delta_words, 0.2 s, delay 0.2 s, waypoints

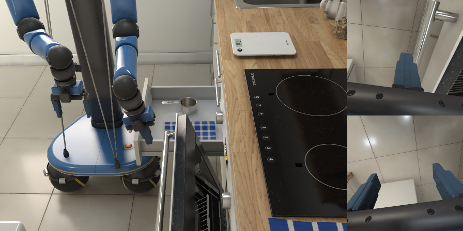R -378 799 1026, 0 100 0, 100 0 -4, 94. L -116 859 944, 25 97 -1, 97 -26 -5, 0. Camera 1115, -2 63 78, 100 4 0

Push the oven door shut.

R down 19 away 1 L down 19
